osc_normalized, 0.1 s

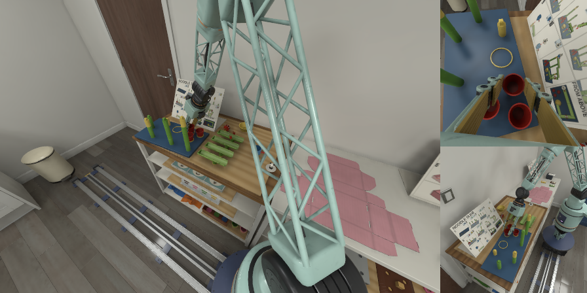R 899 89 94, 45 21 -87, 42 -91 -1, 53. Base. Head -20 43. Camera 58 182 666, 69 -25 -68, -34 -94 0

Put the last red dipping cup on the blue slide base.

[0.003, -0.003, -0.013, 0.000, 0.000, 0.000, 0.44, 0.000, 0.000, 0.000, 0.000, 0.000]
